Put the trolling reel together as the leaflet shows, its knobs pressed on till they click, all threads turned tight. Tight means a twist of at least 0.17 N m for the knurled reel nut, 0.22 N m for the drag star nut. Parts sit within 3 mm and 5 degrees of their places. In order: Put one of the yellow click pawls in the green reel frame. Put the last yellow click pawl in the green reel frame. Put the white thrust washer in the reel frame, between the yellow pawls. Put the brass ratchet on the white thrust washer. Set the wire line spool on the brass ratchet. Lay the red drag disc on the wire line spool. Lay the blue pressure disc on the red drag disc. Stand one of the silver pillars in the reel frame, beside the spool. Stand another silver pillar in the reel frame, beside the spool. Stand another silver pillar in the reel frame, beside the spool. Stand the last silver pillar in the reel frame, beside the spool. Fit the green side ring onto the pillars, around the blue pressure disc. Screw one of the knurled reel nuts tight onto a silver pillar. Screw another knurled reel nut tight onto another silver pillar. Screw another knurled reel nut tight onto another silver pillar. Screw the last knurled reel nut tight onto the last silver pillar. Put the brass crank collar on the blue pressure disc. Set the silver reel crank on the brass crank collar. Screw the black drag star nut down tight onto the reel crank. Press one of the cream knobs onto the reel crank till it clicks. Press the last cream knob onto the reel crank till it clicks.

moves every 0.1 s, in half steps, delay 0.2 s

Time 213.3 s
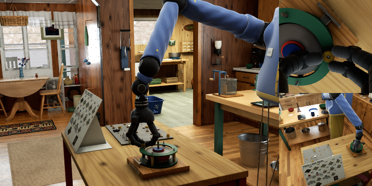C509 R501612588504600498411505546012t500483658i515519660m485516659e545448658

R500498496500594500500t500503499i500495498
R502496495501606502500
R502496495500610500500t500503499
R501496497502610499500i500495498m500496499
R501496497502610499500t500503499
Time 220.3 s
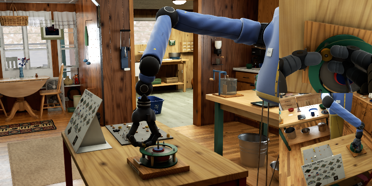C509 R500612587496600499597504526012t500481658i515517661m485514658e537467676

R503498501500606500500
R505498502501604497500i500495497
R505498502501604497500e494548502
R507498502502604499500
R508498499502604499500
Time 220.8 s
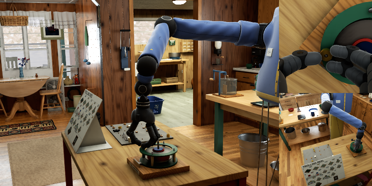C509 R499612588497600503576504435010t500482658i515517661m485512658e535479679

R508498499500604500500e497546503
R507498497500604500500e498542501
R507498497500604500500e500544500
R507498497499606498500
R507498495499588498500
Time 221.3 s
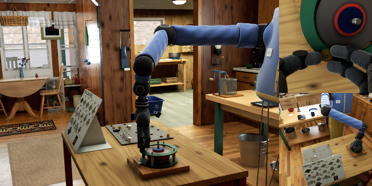C509 R499612589500600504490504401010t500482658i515518661m485512658e535490681

R507498495500548500500
R506498493
R506498493500502500500
hold
R506498493500498500500
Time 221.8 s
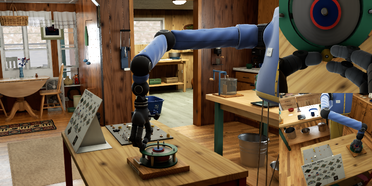C509 R500612589502600504450504413010t500483658i515518661m485512658e535495683

R506498493500498500500t500506497i500491495m500497498e498494488
R506498493500502500500t500511494i500488493m500494496e500490489
R505498492500518500500t500512494i500487493m500493496e500484487
R506498493500550500500t500513494i500486493e500498494
R505496492500576500500m500494498
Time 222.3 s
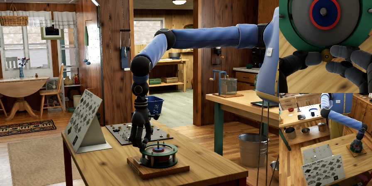C509 R500612589503600504445505417008t500483658i515517661m485511657e535492682

R505498492500592500500
R504498492500596500500e502536512
R504498492498598501500
R504498492500590500500
R502498493500558500500e501512502
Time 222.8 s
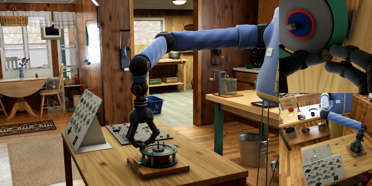C509 R500612589504600501402505482008t500483658i515517661m485510657e535499686

R502498493500524500500
R502498493499506503500e497492493
hold
hold
Rt500512493i500487492m500495498
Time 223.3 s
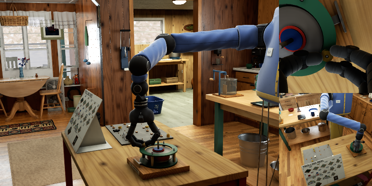C509 R501612589504600500401504510008t500483659i515517661m485510657e535499687

Rt500506497i500493496m500498499
Rt500499500i500500501m500500501
Rt500498500i500502500m500502500
Rt500497500i500503500m500503500
Rt500497500i500504499m500505500
Rt500496500i500504499m500508502
Ri500502499m500510503
Ri500500499m500510504
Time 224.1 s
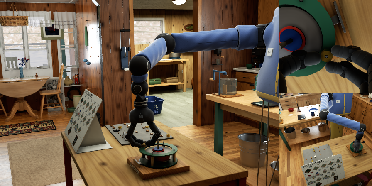C509 R500612589504600500401504510014t500480659i515520661m485512656e535499687

Rt500501500m500508503
R502498499500500500500t500501500m500502501
Ri500499500m500498500
hold
hold
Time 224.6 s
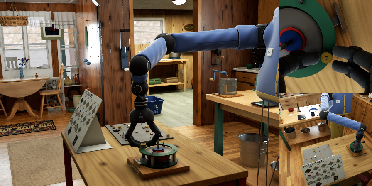C509 R500612588504600499401504510021t500478659i515521660m485523660e535499687

R504494499500458500500
R504492499500416500500t500502499i500498499m500499499
R503492497501398502500t500500499i500499500m500499500e499464475
R501496497501398502500t500502499i500497499m500497499e499460475
R500496500500398500500t500504498i500496498m500496498
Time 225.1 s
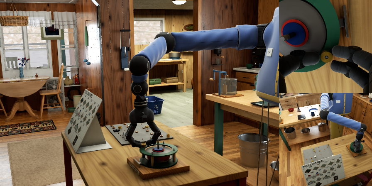C509 R500612588504600501404504471018t500479658i515520660m485520660e534494684

R500498500500398500500t500500501i500499500m500499500e503464473
R500500500500414500500t500499501e504452471
R497498497501436502500t500499501i500500501m500500501e506446470
R500500500501462502500t500499501i500496501m500496501
hold
